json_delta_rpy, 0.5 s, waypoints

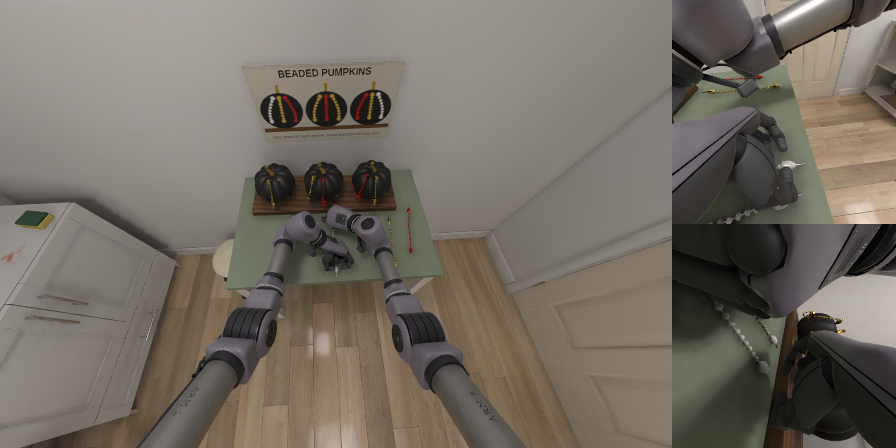R 690 1 847, 68 2 -73, 12 98 15, 11, tips 16 28 109, 23 65 110, 5 43 74, -11 40 66, -27 38 59. L 486 -7 823, -48 -3 -88, -27 96 11, 10, tips 16 -29 109, 23 -65 110, 5 -43 74, -11 -40 66, -27 -37 60. Base. Head 0 60. Camera 227 0 1592, 50 0 -87, 0 -100 0

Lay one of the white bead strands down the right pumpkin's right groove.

{"right": {"position": {"x": -0.1, "y": 0.0, "z": 0.0}, "grip": 0.12, "thumb": {"thumb_x": 0.1, "thumb_y": 0.1, "thumb_z": 0.0}, "index": {"index_x": 0.3, "index_y": -0.3, "index_z": 0.7}, "middle": {"middle_x": 0.0, "middle_y": -0.5, "middle_z": -0.1}, "ring": {"ring_x": -0.2, "ring_y": 0.2, "ring_z": -0.3}, "little": {"little_x": -0.3, "little_y": -0.1, "little_z": 0.1}}, "left": {"position": {"x": 0.4, "y": -9.6, "z": -1.8}, "rotation": {"roll": 0.0, "pitch": 0.0, "yaw": 0.5}, "thumb": {"thumb_x": 0.1, "thumb_y": 0.6, "thumb_z": 0.1}, "index": {"index_x": 0.4, "index_y": -0.2, "index_z": 0.5}, "middle": {"middle_x": 0.0, "middle_y": -0.3, "middle_z": -0.3}, "ring": {"ring_x": -0.4, "ring_y": -0.4, "ring_z": -0.8}, "little": {"little_x": -0.5, "little_y": 0.1, "little_z": 0.1}}}
